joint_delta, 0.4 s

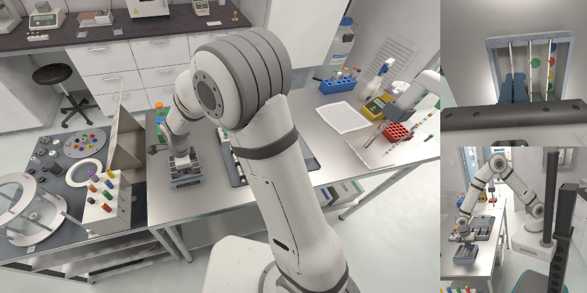R joints -52 32 113 0 35 114, 362 385 58, 0 0 -100, 88 47 0, 1. Torso joints 554. Base. Head 13 51. Camera -2 167 700, 61 14 -78, 23 -97 0

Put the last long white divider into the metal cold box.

R500508500500491499499 B500500500
